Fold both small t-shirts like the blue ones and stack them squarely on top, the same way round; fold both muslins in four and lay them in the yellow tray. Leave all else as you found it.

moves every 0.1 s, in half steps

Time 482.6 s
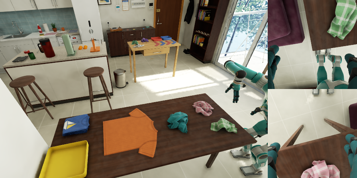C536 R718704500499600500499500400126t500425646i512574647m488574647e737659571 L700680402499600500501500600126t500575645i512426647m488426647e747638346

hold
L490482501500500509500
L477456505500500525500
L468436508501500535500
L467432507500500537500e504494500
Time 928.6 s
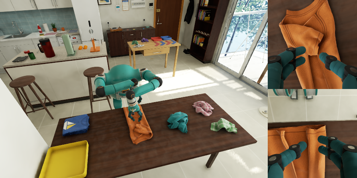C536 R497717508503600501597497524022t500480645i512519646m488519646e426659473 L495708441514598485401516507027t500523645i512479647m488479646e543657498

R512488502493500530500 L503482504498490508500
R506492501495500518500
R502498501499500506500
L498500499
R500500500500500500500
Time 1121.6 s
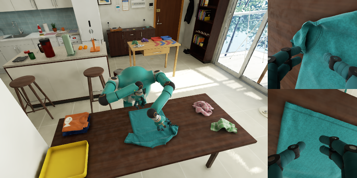C536 R505710483502600500585499553027t500478645i512522646m488522646e436666455 L554722429554583514424555467043t500531645i512470646m488470646e565659481

R542506548501528503500 L501520498514524487500e474506497
R538504546499526502500 L501516498516524488500e470502497
R525502530500516500500 L498508499e480500498
L498502499504504497500
L500502500
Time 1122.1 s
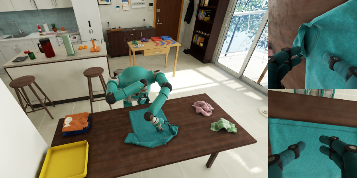C536 R513711492500600500593500537027t500478645i512522646m488522646e448664456 L554725429563577514425564484043t500531645i512470646m488470646e560661480

hold
hold
hold
L501498498
hold
hold
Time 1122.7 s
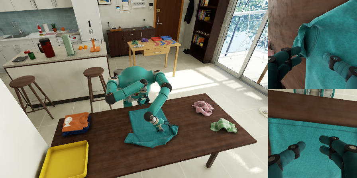C536 R513711492500600500593500537027t500478645i512522646m488522646e448664456 L554725429563577514425564484043t500531645i512470646m488470646e560661480

hold
L512502502
L526504503
L533504502
L530504503
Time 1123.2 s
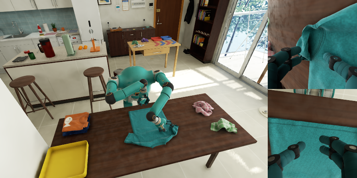C536 R513711492500600500593500537027t500478645i512522646m488522646e448664456 L560725429563577514425564484043t500531645i512470646m488470646e563660481

L529504505
L528502506
L531500506
L531500506
L530500507
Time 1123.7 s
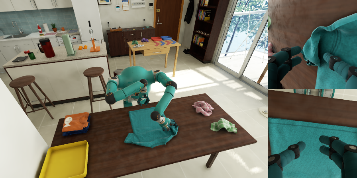C536 R513711492500600500593500537027t500478645i512522646m488522646e448664456 L568726431563577514425564484043t500531645i512470646m488470646e570659482

L530500507
L528500506
L527500506
L517500502
L506500501
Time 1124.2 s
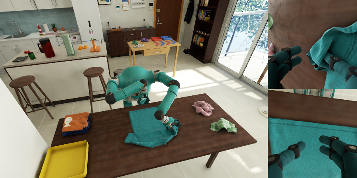C536 R512711492500600500593500537027t500478645i512522646m488522646e448664456 L574726432563577514425564484043t500531645i512470646m488470646e576657484

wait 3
Lt500496500i500505500m500505500
L498502499
L496502498t500496500
L496502500t500496500i500504500m500505500
L496502500t500496500i500504500m500505500
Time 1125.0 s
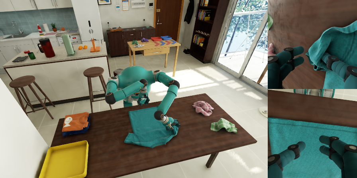C536 R512711492500600500593500537027t500478645i512522646m488522646e448664456 L573726432563577514425564484033t500526645i512476646m488476646e576658484

L496504500t500496500i500504500
Lt500496500i500504500m500505500
L498502499t500496500i500504500m500504500
L498502499t500496500i500504500m500504500
L496504498t500496500i500504500m500505500
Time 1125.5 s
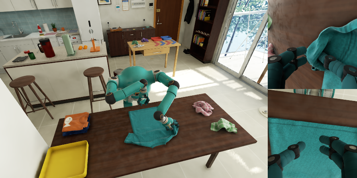C536 R513711492500600500593500537027t500478645i512522646m488522646e448664456 L572727432563577514425564484021t500520645i512481646m488482646e575658483

Lt500496500i500504500
L497502501t500496500i500504500m500505500
L497502501t500496500i500504500m500505500
L496502498t500496500i500504500m500505500
L496502498t500496500i500504500m500505500
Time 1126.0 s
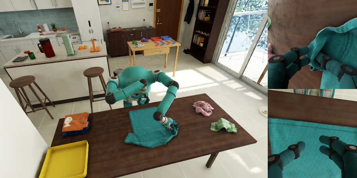C536 R513711492500600500593500537027t500478645i512522646m488522646e448664456 L572728432563577514425564484009t500514645i512487646m488489647e574659483

L497502501t500496500i500504500m500505500
Lt500496500i500504500m500505500
L500502500t500496500i500505500m500505500
Lt500496500i500505500m500505500
Lt500496500i500505500m500505500
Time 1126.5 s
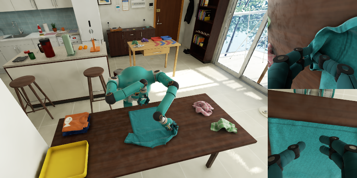C536 R513711492500600500593500537027t500478645i512522646m488522646e448664456 L571728432563577514425564484000t500509646i512493647m488495648e574659483

Lt500495500i500505500m500506499
Li500506500m500505499
Lt500499499i500507499
Lt500494497i500505497m500507497
Lt500489495i500508496m500510496
Lt500485493i500509495m500512494
hold
R502502501 L500498500499500502500t500486494
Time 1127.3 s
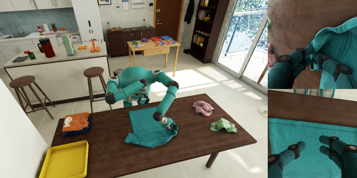C536 R513711492500600500593500537027t500478645i512522646m488522646e448664456 L571728432563577514425564484000t500509646i512496647m488496648e574659483

R516504504500502500500 L502492496494496511500
R530506507500506500500 L506488494491492520500
R539506508500506500500 L510486494490490526500
R539508508500506500500 L509486496490490526500
R539508508500506500500 L507486495490490526500
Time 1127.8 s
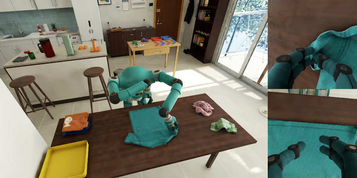C536 R521713494500600500595500533027t500478645i512522646m488522646e456664457 L573725431546588511416547474000t500509646i512496647m488496648e583656486

R539506508500506500500 L507486495490490526500
R539506508498506499500e536494509 L507486495489490528500
R539508508498508499500e535494510 L507486495489490528500
R537508507500508500500e534496512 L509488496490488526500
R539508508500506500500 L508488493491488525500
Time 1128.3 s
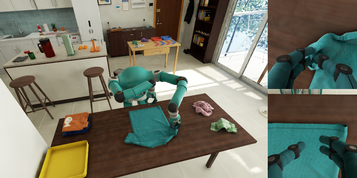C536 R531715496500600500596500526027t500478645i512522646m488522646e466664460 L574721429521598505410522461000t500509646i512496647m488496648e594655492

R549516511499504502500 L507490495491488525500
R559524512497504505500 L509492496492486523500e528494520
R566528513498506508500 L508494498495484522500e524498518
R566528513498506508500 L506492497495484522500
R564528512497504505500 L506494497494484524500
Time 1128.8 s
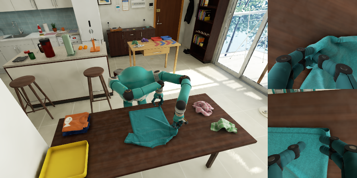C536 R548721500493600499597507522027t500478645i512522646m488522646e483666467 L575719428499600500414500449000t500509646i512496647m488497648e601655497

R559526512497504505500 L508494498495486522500
R537518507 L505496498497492514500
R512506502
R500500500
hold
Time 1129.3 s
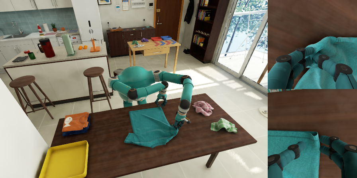C536 R554724501491600498598509520027t500478645i512522646m488522646e491668473 L576719427491600498417491445000t500509646i512496647m488497648e605656500

hold
hold
hold
R502516496
R501530494
R502538492
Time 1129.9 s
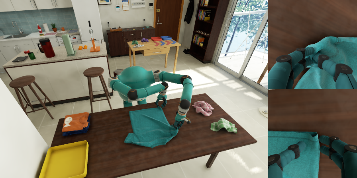C536 R555727500492600499598509520027t500478645i512522646m488522646e491670472 L576719427491600498417492445000t500509646i512496647m488497648e605656500

R502534492
R502522496
hold
hold
Rm500501501
Rt500504500i500498501m500498501
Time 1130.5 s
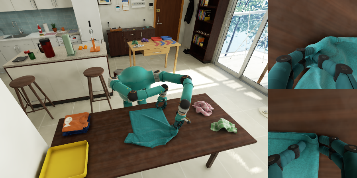C536 R555732500492600499598508520026t500478645i512520646m488521646e491672472 L576719427491600498417492445000t500509646i512496647m488497648e605656500

R496504498i500497501m500497501
R495504497t500504500i500497501m500497501
R492506498t500504500i500496500m500496500
R492506498t500504500i500495500m500495500
Rt500504500m500495500
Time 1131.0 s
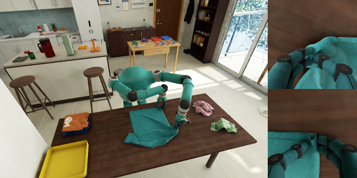C536 R554732499492600499598508520015t500484645i512516646m488516646e490672472 L576719427491600498417492445000t500509646i512496647m488497648e605656500

R494506499t500504500i500496500m500496500
R492504498t500504500i500496500m500496500
R492504498t500504500m500496500
R494504499t500504500i500496500m500496500
R494504499t500504500m500496500
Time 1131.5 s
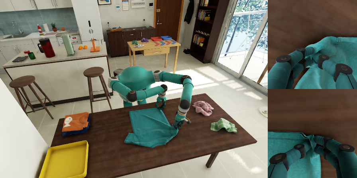C536 R553732499492600498598508520004t500489645i512510646m488510646e489672471 L576719427491600498417492445000t500509646i512496647m488497648e605656500

R494504499t500504500i500496500m500496500
R494504499t500504500m500496500
Rt500504500i500496500m500496500
Rt500505500i500496500m500495500
Rt500500499i500495500
Ri500494500m500494500
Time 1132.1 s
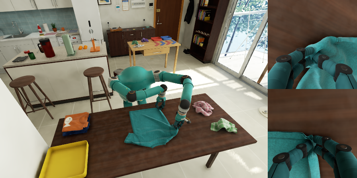C536 R553731499492600498598508520000t500491646i512508647m488508647e489672471 L576719427491600498417492445000t500509646i512496647m488497648e605656500

Rt500500499i500493499m500493499
Ri500493499m500493499
Rt500503499i500497499m500497499
Rt500508497i500494497m500494497
Rt500513495i500491496m500491496
Rt500514494i500490495m500490495 L498500499501498498500
R496498500503500495500e487496491 L493498501501496498500
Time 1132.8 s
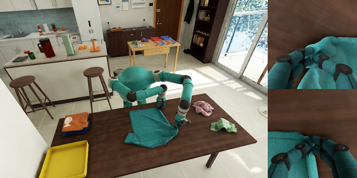C536 R552732499492600499598508520000t500490646i512505647m488504647e489672471 L576719427492600498418492444000t500509646i512496647m488497648e605656499

R495490502507500488500e473492483 L487496502502492496500
R494484503509500484500i500491496e467500477 L483494502501490494500
R494482503509500484500e462500477 L480494503500490496500
R492482502509500484500e466506479 L484498505502492496500
R495478502507500483500 L484488500500492496500
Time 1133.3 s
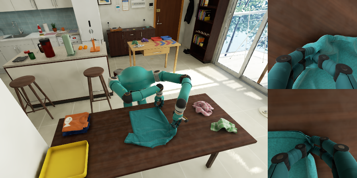C536 R551727500507600506598492520000t500491646i512505647m488504647e480671465 L571717428496600499422496437000t500509646i512496647m488497648e603654499

R488486500508502486500 L478494499503488495500
R486484497508502486500 L469484494502486496500
R481486497508502486500 L465484492501484498500
R480486498506500485500 L467484493501484498500
R480484498506500485500 L467484493502484496500
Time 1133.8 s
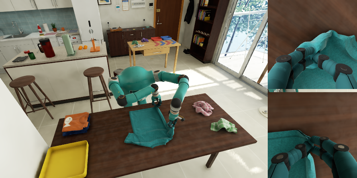C536 R547723499520597512596478519000t500491646i512505647m488504647e470674460 L563713427499600500432499427000t500509646i512496647m488496648e597652495

R481486497508500486500 L467484493500484496500
R480490496506502485500 L465490492499484497500
R477494496505502482500 L464496491500484500500
R475496495505502482500 L462498490500484500500
R473498494507502483500 L462498490500484500500
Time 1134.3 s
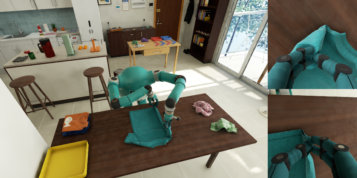C536 R541721498535592516591462515000t500491646i512505647m488504647e456678456 L554711425500600500443500418000t500509646i512496647m488496648e590651491

R475496495507502483500 L461500492500484500500
R475496495505500482500 L464500491500482500500
R476502494505500482500 L464506491500484500500
R476510494504502484500 L463514489500484500500
R475512495504502484500 L463520489500484500500
